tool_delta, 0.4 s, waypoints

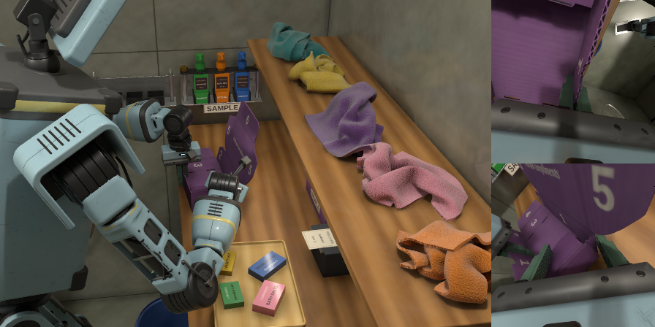R -38 880 1359, 5 54 84, 91 32 -26, 75. L -184 922 1454, 1 100 0, -96 1 -27, 3. Base. Camera 937, 0 51 86, 100 -1 0

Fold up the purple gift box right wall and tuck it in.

R482502510487471490496 L502501509500500500497 B500500500
